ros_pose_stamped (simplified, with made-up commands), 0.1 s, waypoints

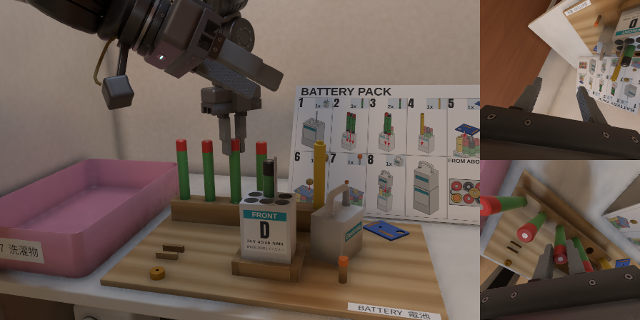R 625 -187 971, 0 0 -100, 63 -78 0, 21. L 291 -249 1129, 28 -82 -50, 87 43 -22, 60. Camera -197 -267 1178, 96 8 -27, 7 -100 -4
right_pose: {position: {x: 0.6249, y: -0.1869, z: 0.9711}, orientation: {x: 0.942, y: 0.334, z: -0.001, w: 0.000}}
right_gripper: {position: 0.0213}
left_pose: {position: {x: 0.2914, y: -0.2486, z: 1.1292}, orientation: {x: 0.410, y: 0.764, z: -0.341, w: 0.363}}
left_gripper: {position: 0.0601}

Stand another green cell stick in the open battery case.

right_pose: {position: {x: 0.6250, y: -0.1868, z: 0.9966}, orientation: {x: 0.943, y: 0.334, z: 0.000, w: 0.000}}
right_gripper: {position: 0.0003}
left_pose: {position: {x: 0.2908, y: -0.2491, z: 1.1295}, orientation: {x: 0.409, y: 0.764, z: -0.341, w: 0.363}}
